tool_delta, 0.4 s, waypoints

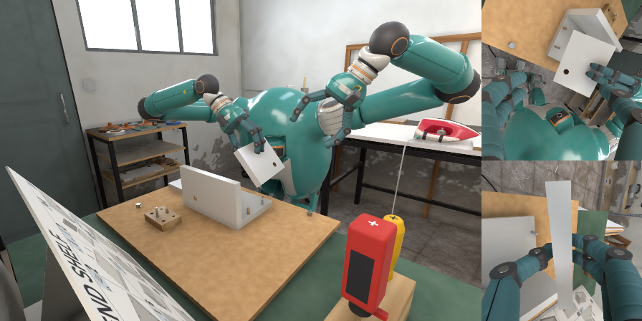R 33 205 687, 56 75 -35, 61 -66 -44, 12, tips 0 -14 145, 12 14 146, -12 14 146. L 177 134 621, -54 81 22, -81 -58 13, 91, tips 0 56 146, 12 -51 147, -12 -53 147. Base. Camera 391, -1 32 95, 100 3 0

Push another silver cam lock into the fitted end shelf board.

R480487515542496505489t500527486i500478490m500479490 L517447520521519454472t500489500i500519500m500519500 B500500500
